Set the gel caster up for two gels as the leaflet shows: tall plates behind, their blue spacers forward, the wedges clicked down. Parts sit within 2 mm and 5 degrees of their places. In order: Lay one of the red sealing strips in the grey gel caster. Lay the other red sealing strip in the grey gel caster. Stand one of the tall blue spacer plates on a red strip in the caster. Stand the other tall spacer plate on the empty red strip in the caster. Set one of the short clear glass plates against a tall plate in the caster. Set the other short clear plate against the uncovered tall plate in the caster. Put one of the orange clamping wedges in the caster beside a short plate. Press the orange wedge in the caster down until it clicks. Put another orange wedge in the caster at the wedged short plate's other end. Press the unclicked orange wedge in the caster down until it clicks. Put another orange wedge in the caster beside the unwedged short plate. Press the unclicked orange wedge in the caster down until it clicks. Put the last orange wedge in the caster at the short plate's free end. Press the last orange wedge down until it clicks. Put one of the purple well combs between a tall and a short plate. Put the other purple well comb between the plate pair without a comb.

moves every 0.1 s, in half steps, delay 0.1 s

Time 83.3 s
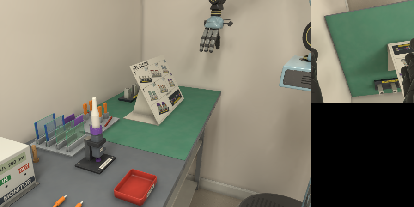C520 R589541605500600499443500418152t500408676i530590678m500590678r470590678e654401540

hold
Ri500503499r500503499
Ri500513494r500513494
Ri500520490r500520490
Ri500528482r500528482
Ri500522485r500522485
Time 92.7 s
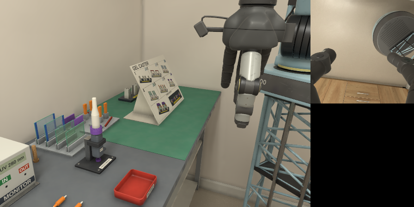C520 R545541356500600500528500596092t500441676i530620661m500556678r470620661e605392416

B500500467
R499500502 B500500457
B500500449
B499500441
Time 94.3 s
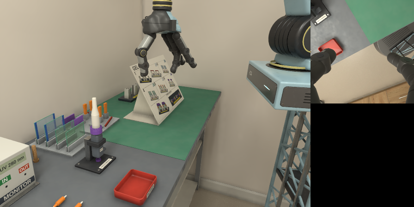C520 R507541443500600500586500552092t500441676i530620661m500556678r470620661e591392446

B500500448
B500500458
R502500498 B500500467
B500500477
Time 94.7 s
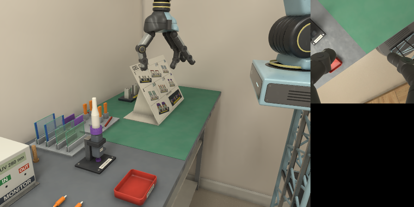C520 R507541459500600500591500541092t500441676i530620661m500556678r470620661e591392451

R500498498 B500500487
R500498498
hold
R500500498
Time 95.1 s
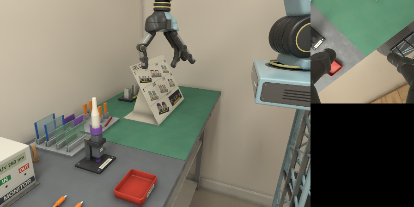C520 R508541462500600500592500538092t500441676i530620661m500556678r470620661e592392453

hold
hold
hold
R485508497
R464518492500502500500
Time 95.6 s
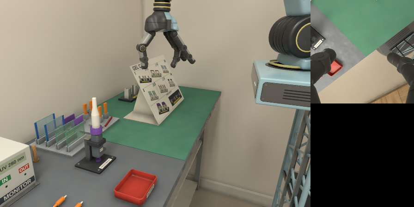C520 R508541462500600500592500538092t500441676i530620661m500556678r470620661e591392453

R435532489500506500500
R415544489500508498500
R403552493500508500500
R400556498500508500500
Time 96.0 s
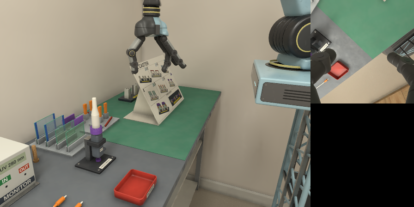C520 R494548460501600500594499535092t500441676i530620661m500556678r470620661e573399451

R401556506500508500500
R403556515500508500500
R403558526500510502500
R407558535500510502500
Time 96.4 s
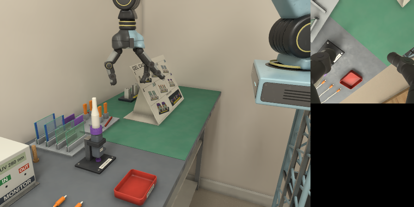C520 R474559461502600500596498529092t500441676i530620661m500556678r470620661e552410451

R412558544500510502500
R417558556500508500500e422566528
R420558565500508502500e427568536
R426556572500508502500e434568538
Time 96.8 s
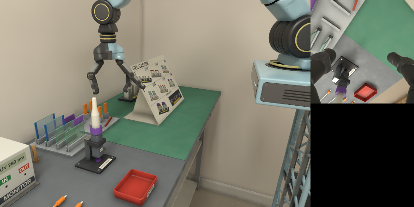C520 R457571470503600500597497523092t500441676i530620661m500556678r470620661e535424455

R436552575500510502500e440564537
R444548573502508502500e448560538
R463544553502506502500e463548529
R481538532e477534516
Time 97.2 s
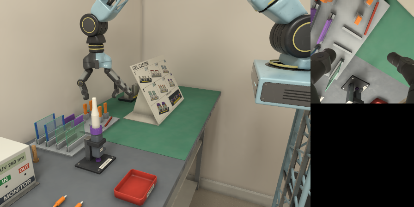C520 R444582485503600500598497518092t500441676i530620661m500556678r470620661e525436463

R494522511
hold
hold
hold
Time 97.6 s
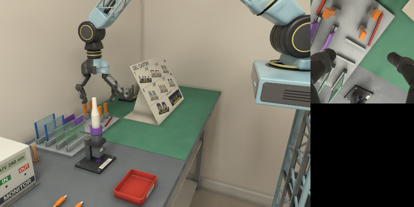C520 R442586487503600501599497517092t500441676i530620661m500556678r470620661e523439463

hold
R500518500
R500538498
R500562498
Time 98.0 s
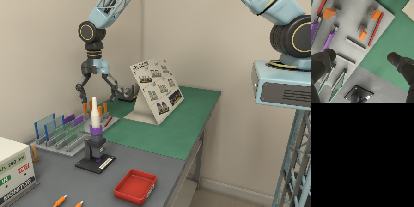C520 R443588487503600501599497517092t500441676i530620661m500556678r470620661e522441463

R498572500
R500574500
R500568500
R502556500500498500500
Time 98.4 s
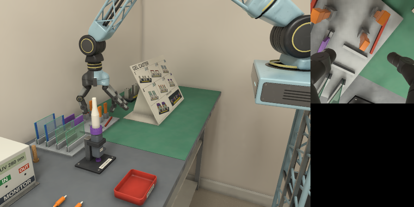C520 R442602487503600501599497517092t500441676i530620661m500556678r470620661e516449464

R502546500
R502534500
R502522500
R508510497
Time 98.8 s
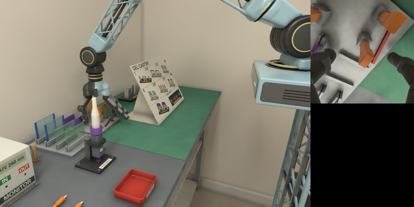C520 R442611487503600501598497518092t500441676i530620661m500556678r470620661e513454464

R513502496
R519498493
R523500492
R523500492
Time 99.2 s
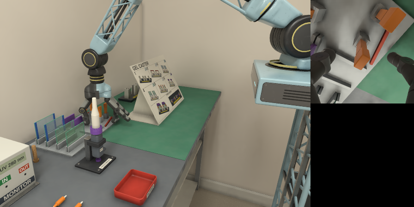C520 R445611486503600501598497517095t500438676i530620661m500556678r470620661e514452464

R521500492t500505500e507488503
R513496494t500507500e505492503
R508490497t500509500e504492501
R504474499t500509500e510484498
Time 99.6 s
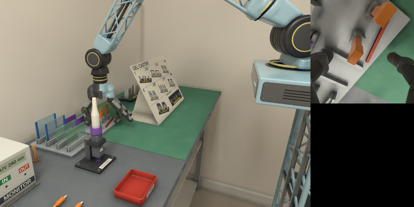C520 R447611485502600501599498517096t500437676i530620661m500556678r470620661e515451464

R502458502e516474497
R500448502t500500501e520468496
R500452500t500498500
R498472500t500497500
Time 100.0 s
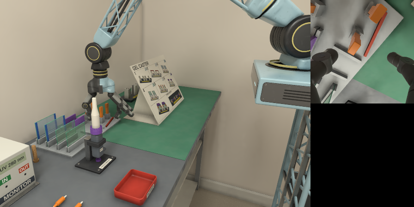C520 R448602485503600501598497517089t500444676i530620661m500556678r470620661e519444463

R498490500
hold
hold
hold
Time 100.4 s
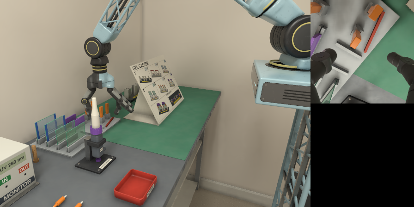C520 R448600485503600501598497517091t500442676i530620661m500556678r470620661e519444463

R507500517500510498500
R512504534500522498500
R519512549499530496500
R519522547499528496500
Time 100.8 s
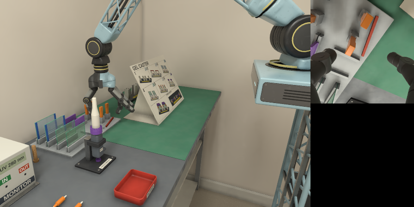C520 R450601490505600500600495505091t500442676i530620661m500556678r470620661e519445465

R514534532499518496500e481528495
R508542511
R506538499502502500500
R508526499
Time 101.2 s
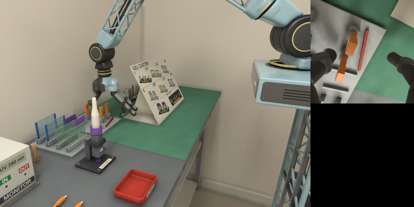C520 R452609494506600499600494497091t500442676i530620661m500556678r470620661e515450464

R512514498
R513506496
R515500493
R517498493
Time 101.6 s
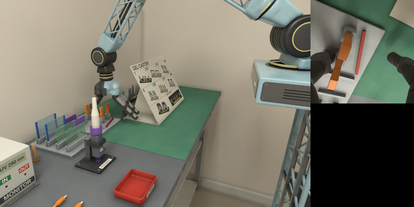C520 R454610494506600500600494496093t500440676i530620661m500556678r470620661e515450464

hold
R508500497t500503500
Rt500504500
Rt500505500
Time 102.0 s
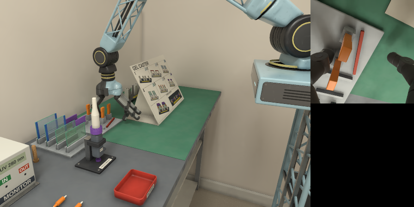C520 R456610493506600500600494496094t500439676i530620661m500556678r470620661e516449463

hold
Rt500505501
hold
Rt500504501
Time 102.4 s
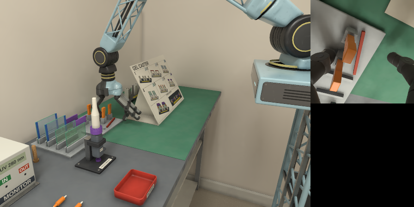C520 R456610493506600500600494497091t500441676i530620661m500556678r470620661e516449463

hold
Rt500503500
hold
hold
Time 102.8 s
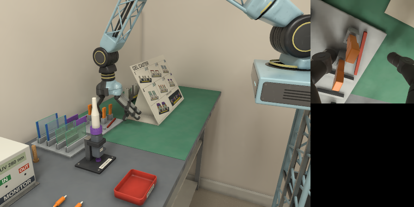C520 R456610493506600500600494497090t500443676i530620661m500556678r470620661e516449463

Rt500501499
hold
Rt500499500
Rt500499500
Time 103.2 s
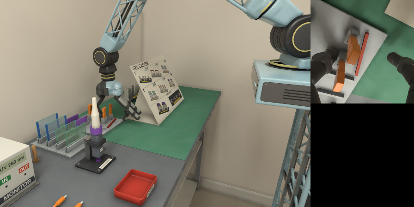C520 R456610493506600500600494497089t500444676i530620661m500556678r470620661e516449463

Rt500498500
hold
hold
R498490500t500503500m500497500
R496478503t500507500m500493500
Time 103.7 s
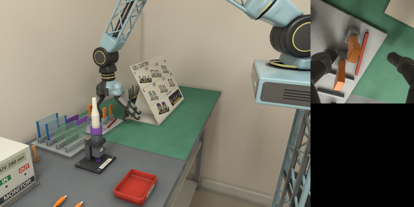C520 R456610493506600500600494497091t500442676i530620661m500556678r470620661e516449463

R496458503t500510498m500490499
R496444503t500512493m500489494
R498430500t500512489m500488489
R498424500t500511485m500489485
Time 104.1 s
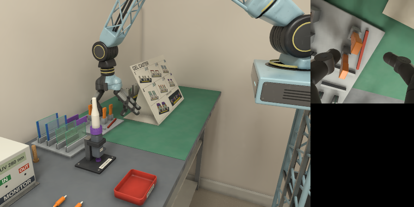C520 R455601493506600500600494497067t500453672i530620661m500544674r470620661e520442462

R486426511500498500500t500511488m500490488
R472438525t500509492m500490493
R457464542498496500500m500490497e499508529
R446488550498494500500m500490499e485528539
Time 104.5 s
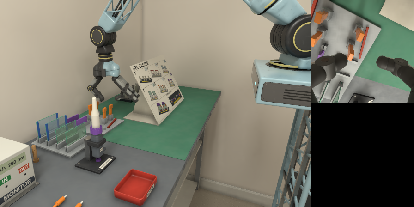C520 R451588496506600500600494498041t500466658i530620661m500531661r470620661e523438463

R441504555500492502500t500502500m500489500e475542541
R439510554500494502500t500504501m500495500
R441512553500494502500t500507501m500495500
R441512553500494502500t500505501
